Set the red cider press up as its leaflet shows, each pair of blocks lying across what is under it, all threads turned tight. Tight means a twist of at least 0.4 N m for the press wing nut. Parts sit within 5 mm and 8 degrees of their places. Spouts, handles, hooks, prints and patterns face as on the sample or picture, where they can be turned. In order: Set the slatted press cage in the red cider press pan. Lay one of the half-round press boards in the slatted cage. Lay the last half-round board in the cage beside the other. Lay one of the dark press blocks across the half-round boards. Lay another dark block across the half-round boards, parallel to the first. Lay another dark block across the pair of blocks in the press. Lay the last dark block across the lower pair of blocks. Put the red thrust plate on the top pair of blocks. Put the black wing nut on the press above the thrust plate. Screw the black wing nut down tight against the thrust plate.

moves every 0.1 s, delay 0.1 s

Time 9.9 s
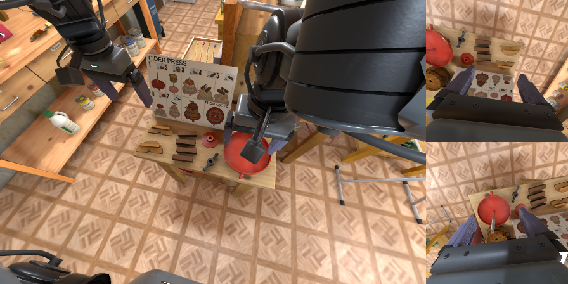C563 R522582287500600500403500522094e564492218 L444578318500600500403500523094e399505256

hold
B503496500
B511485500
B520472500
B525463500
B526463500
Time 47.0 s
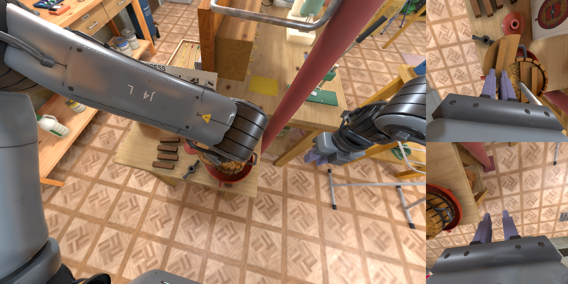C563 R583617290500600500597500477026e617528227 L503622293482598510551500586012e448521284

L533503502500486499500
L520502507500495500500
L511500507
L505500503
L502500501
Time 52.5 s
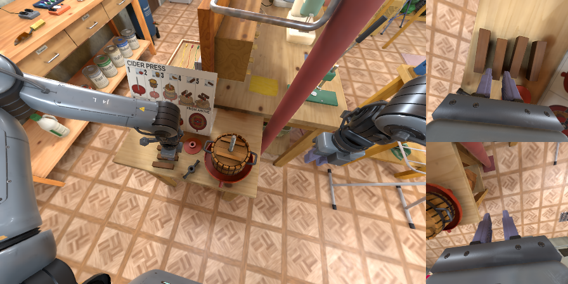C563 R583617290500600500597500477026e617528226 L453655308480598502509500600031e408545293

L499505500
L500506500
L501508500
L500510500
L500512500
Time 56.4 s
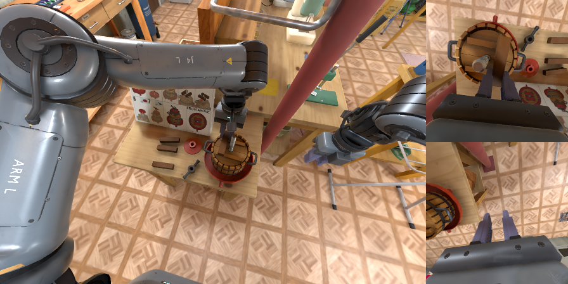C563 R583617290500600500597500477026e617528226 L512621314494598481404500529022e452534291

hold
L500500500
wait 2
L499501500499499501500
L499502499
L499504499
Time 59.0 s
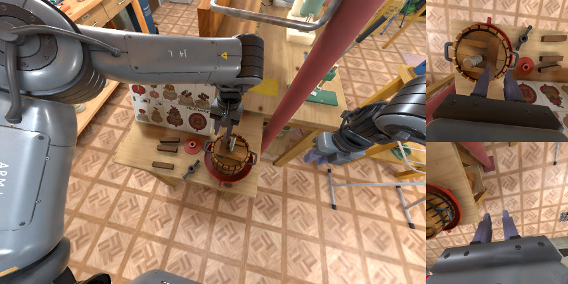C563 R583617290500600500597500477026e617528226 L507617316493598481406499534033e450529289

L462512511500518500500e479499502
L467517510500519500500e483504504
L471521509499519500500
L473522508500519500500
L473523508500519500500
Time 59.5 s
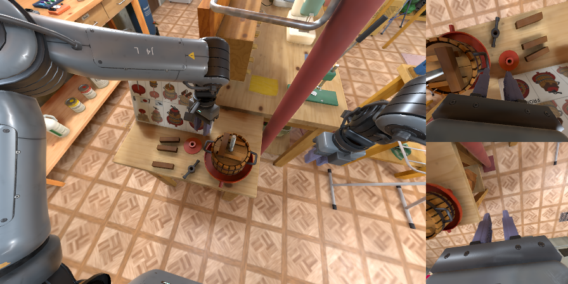C563 R583617290500600500597500477026e617528226 L487623321487598484422500563033e439527289

L473523508500519500500e487508506
L474523508500518500500e483514508
L474523508500518500500e482515508
L473523508500519500500e481517508
L474522509500519500500e481515506
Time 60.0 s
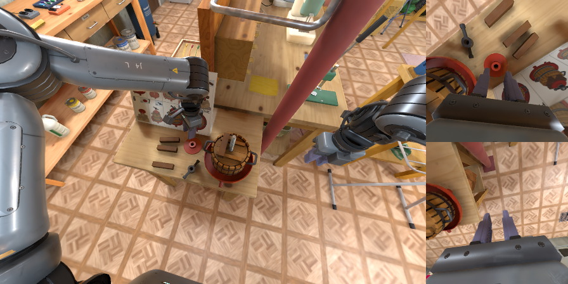C563 R583617290500600500597500477026e617528226 L472636325483598489449501586033e431533293

L474523508500518500500e481517506
L474523508501518500500e481515504
L475522508501518500500e482514503
L477520507500517500500e482516503
L483515506500513500500e485516503
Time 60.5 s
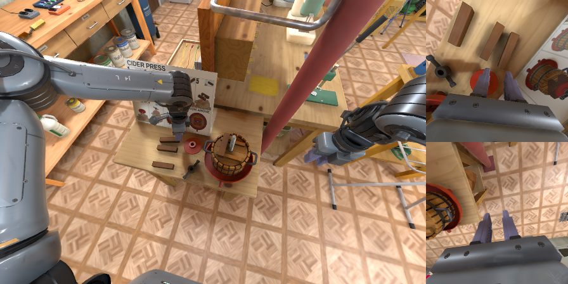C563 R583617290500600500597500477026e617528226 L458648330480598496482500598033e420542295

L489510504500508500500e490512502
L494505502500504500500e493508501
L497502501500502500500e495507501
L499501501e498502500
hold
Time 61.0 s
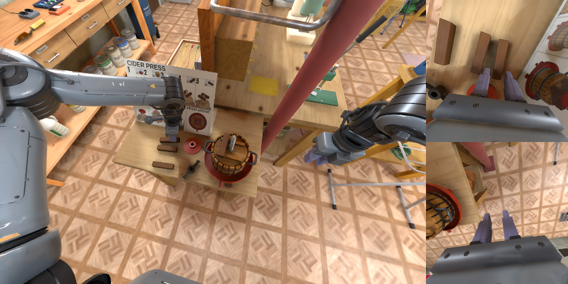C563 R583617290500600500597500477026e617528226 L452653332480598499497501600033e414548296

hold
hold
L500505500501501500500
L500510501
L500514501
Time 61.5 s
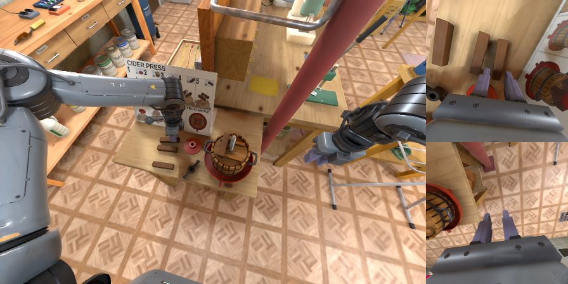C563 R583617290500600500597500477026e617528226 L452655332480598500498500600033e414548296

L501516501
L501515501
L500512500
L500506500
hold
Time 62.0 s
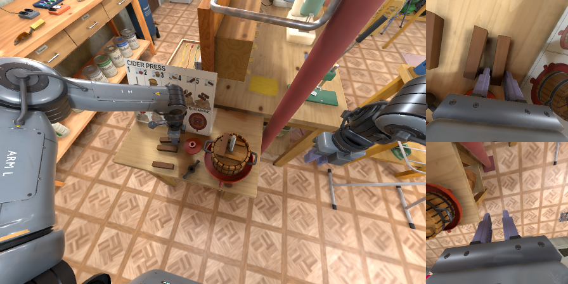C563 R583617290500600500597500477026e617528226 L452662332480598500498500600033e416553298

hold
L500500500500500500467
hold
hold
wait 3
L500498500
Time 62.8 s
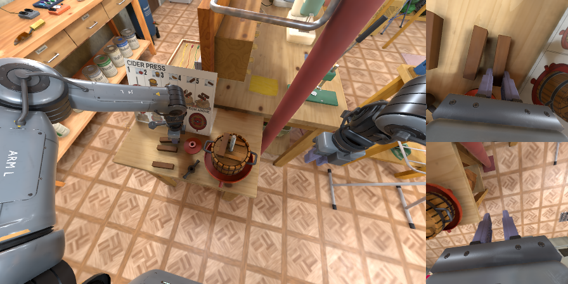C563 R583617290500600500597500477026e617528226 L452663332480598500498500600022e416553298

L500493500
L501485500
L507475499500497500500
L514466497500494500500
L525463494500489500500
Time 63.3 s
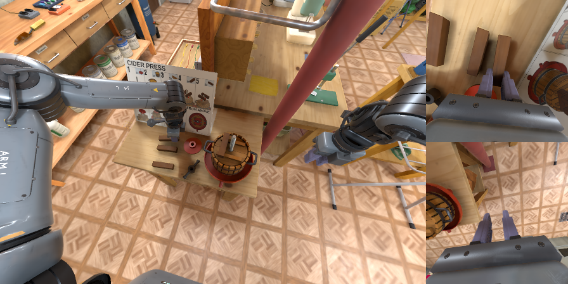C563 R583617290500600500597500477026e617528226 L453656332480598500496500600022e415550297

L534464492500486500500e523481498
L538466491499485500500e531476496
L539465491499484500500e534473493
L538465492500484500500e533476492
L538466492500484500500e532477490
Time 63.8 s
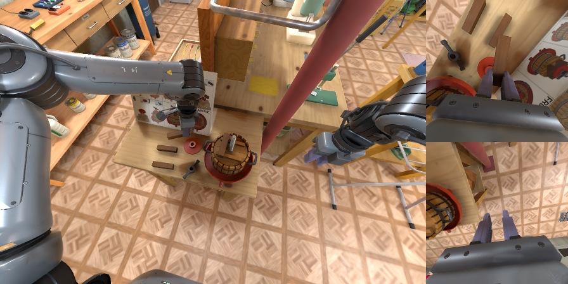C563 R583617290500600500597500477026e617528226 L471636328481598494471500596022e428538295

L539466491500484500500e533477487
L539466491500485500500e534477484
L538466491500485500500e534478482
L538465492500484500500e533482482
L539466492500484499500e534485481
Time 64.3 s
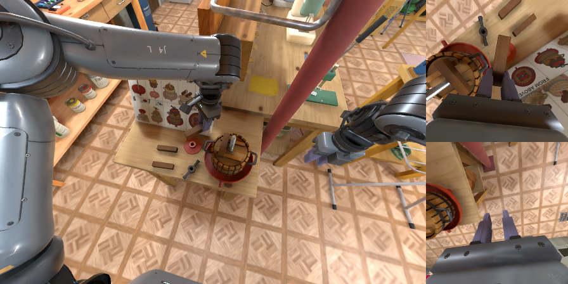C563 R583617290500600500597500477026e617528227 L492617323483598489444499583022e446526287

L539467492499484499500e536488479
L540469491499484500500e538490476
L542472490500484500500e540496477
L545481490500484500500e539504480
L544494489500484500500e535512487
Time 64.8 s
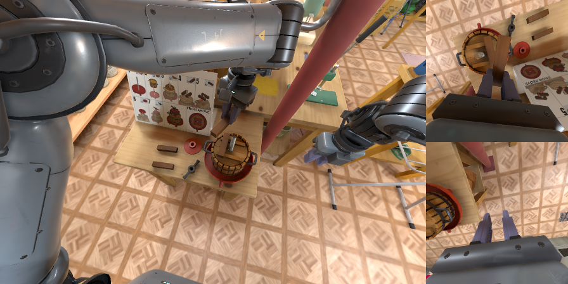C563 R583617290500600500597500477026e617528226 L515600319488598484421500562022e467520276

L531516488500484500500e514517505
L515537487500485500500
L501544488500487500500
L495541490500490499500
L494531493500493499500
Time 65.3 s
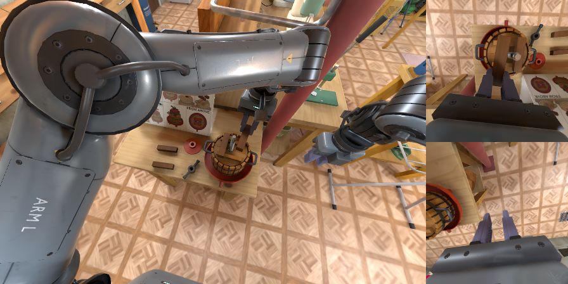C563 R583617290500600500597500477026e617528226 L528611312492598481407499537022e472529280

L496521495500495500500
L498511497
L499505499500499500500
L499502500
hold
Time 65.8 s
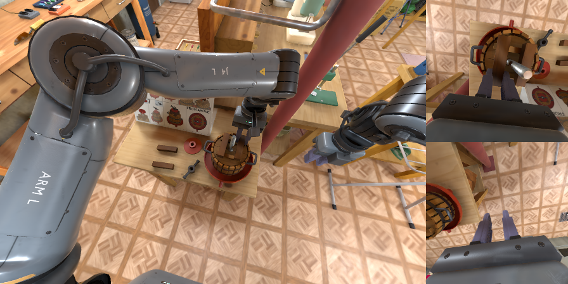C563 R583617290500600500597500477026e617528226 L526621310494598481404500529022e465535287

hold
L500501501
L499503501
L499505500
L500507500
L500508500
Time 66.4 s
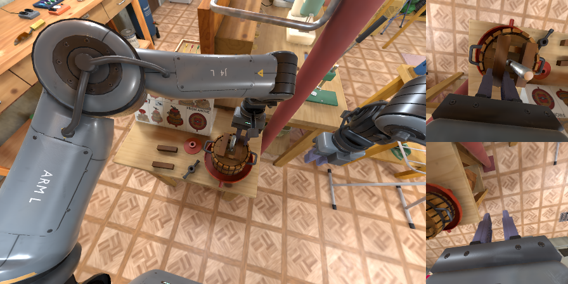C563 R583617290500600500597500477026e617528226 L526623310494598481404500529022e465536288

L500507500
L500504500
hold
hold
L500501500500500500511
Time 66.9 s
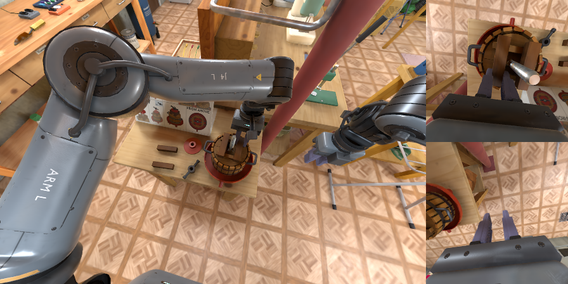C563 R583617290500600500597500477026e617528226 L526625310494598481404500529022e465538288

hold
hold
hold
L500498500
L500492500
L498485501e499488494
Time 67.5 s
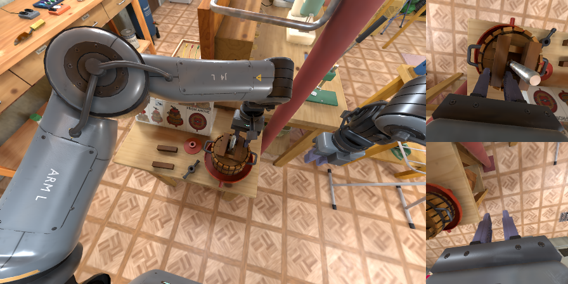C563 R583617290500600500597500477026e617528226 L526625310494598481404500529033e465538288

L488481507500503500500
L476481513500507500500
L463486515500512500500
L455493511500516500500
L455498502500517500500
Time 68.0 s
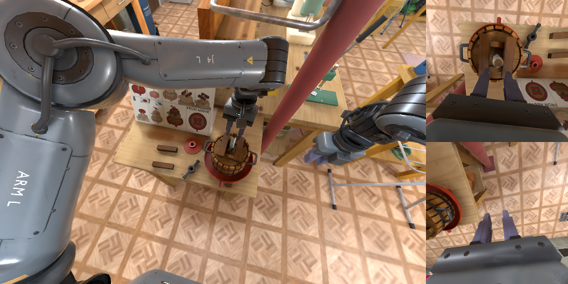C563 R583617290500600500597500477026e617528226 L516616314492598482408500539033e459530287

L460500494500518500500e468484498
L464506490500519500500
L466512489500519501500
L467518490500519501500
L468522491500519500500
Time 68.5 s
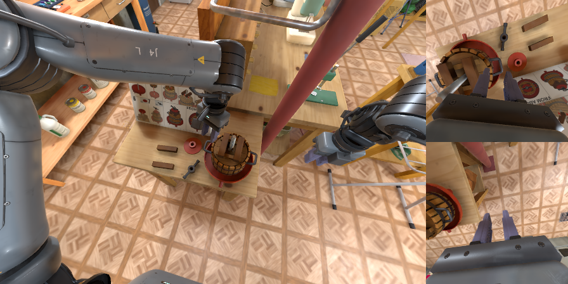C563 R583617290500600500597500477026e617528226 L494619312486598486427500568033e441523287

L469524491500519500500
L469524490499518500500
L469525491499518500500e476511506
L469525491500519500500e476513507
L469525491500519500500e475516507
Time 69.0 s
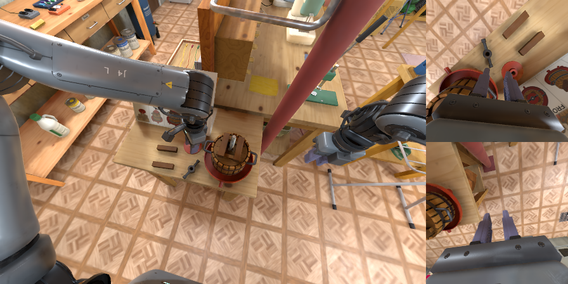C563 R583617290500600500597500477026e617528226 L477632306483598491455501590033e428526288

L469525491500519500500e475515505
L469525491500519500500e476516504
L470524491500518500500e474520504
L471523492501517500500e475518502
L473522492501516500500e476519501
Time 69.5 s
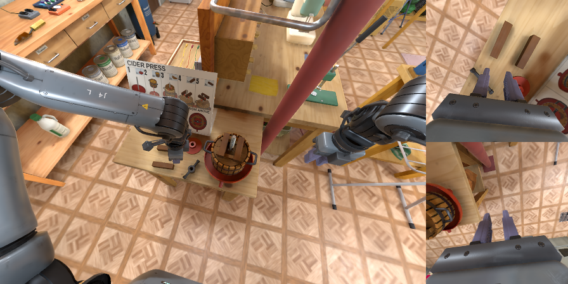C563 R583617290500600500597500477026e617528226 L460646301481598498490501600033e414535291

L480517494500513500500e479521502
L487511496500509501500e486516502
L493506498500505500500e494507500
L496503499500502500500
hold
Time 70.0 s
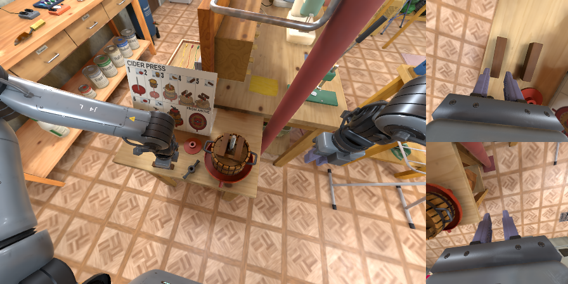C563 R583617290500600500597500477026e617528226 L450654298481598502512500599033e404544292

L500500500
hold
hold
L499504499
L498509499
L499514499
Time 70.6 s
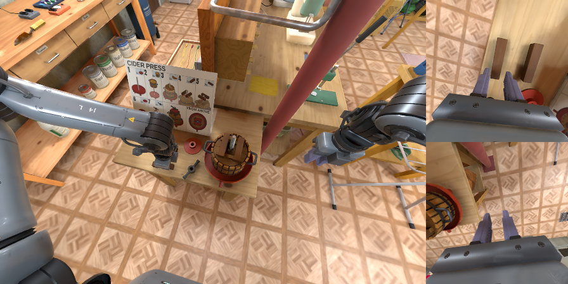C563 R583617290500600500597500477026e617528227 L450655298480598502512500599033e404544292

L500516500
L500515499
L500511500e501511503
L499506500e500509502
L500502500
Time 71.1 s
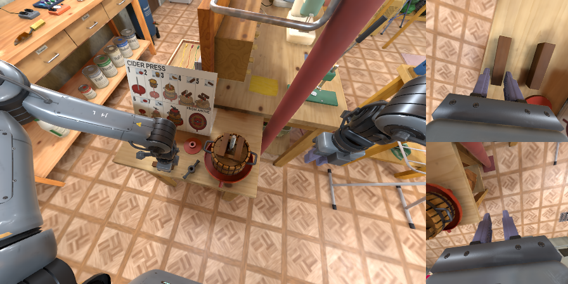C563 R583617290500600500597500477026e617528226 L449662298480598502512500599033e405549294

hold
hold
L500499500500500500467
hold
L500500500
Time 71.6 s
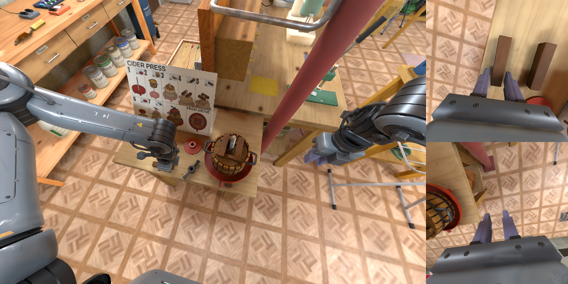C563 R583617290500600500597500477026e617528227 L449663298480598502512500599033e405551294

hold
hold
hold
L500499500
L500493500
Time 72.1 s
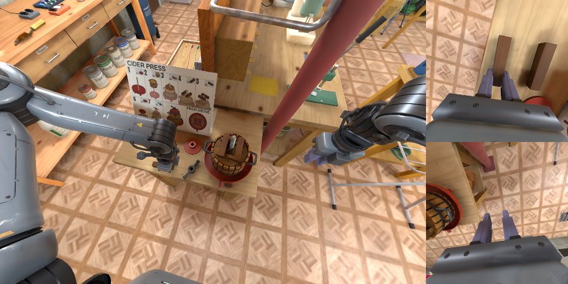C563 R583617290500600500597500477026e617528227 L449663298480598502512500599022e405551294

L501485500500501500500
L507475500
L514468499500501501500
L526466498500502501500
L536467496499503500500e529476499
